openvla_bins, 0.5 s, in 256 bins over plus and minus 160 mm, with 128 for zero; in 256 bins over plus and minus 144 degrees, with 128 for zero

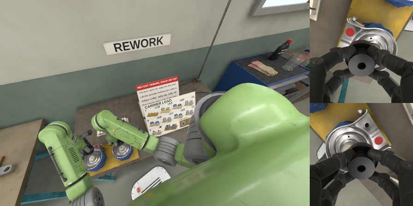R -224 230 668, 0 61 79, 26 -77 59, 17, tips 19 -16 145, 18 17 145, -18 16 145, -18 -15 146. L -406 275 634, 0 61 79, 66 60 -46, 15, tips 19 16 146, 18 -16 146, -18 -16 145, -18 16 146. Base. Camera 862, 0 -61 -79

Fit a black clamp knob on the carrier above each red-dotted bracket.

128 128 129 128 128 128 5 128 128 128 128 128 128 128 128 127 128 128 128 128 128 129 128 128 128 1 128 128 128 128 128 128 128 128 128 128 128 128 107 133 130
